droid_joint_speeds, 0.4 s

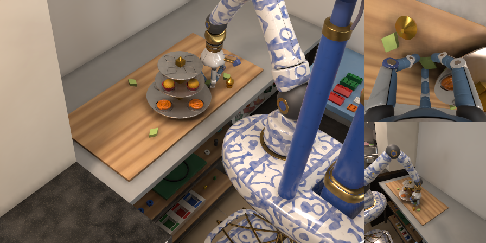R joints 13 36 -2 112 3 32 -99, 477 -112 34, 0 0 -100, 15 99 0, 29, tips 0 -22 146, 19 11 147, -20 11 147. Torso joints 530. Base. Camera -419 944 1188, 50 -51 -71, -69 -72 4

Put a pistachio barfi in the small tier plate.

[0.00, -0.38, 0.04, -0.05, -0.07, 0.42, -0.05, 0.90, 0.000, 0.000, 0.000, 0.000, 0.000, 0.000, 0.000, 0.000, 0.000, 0.000, 0.000, 0.000, 0.000]
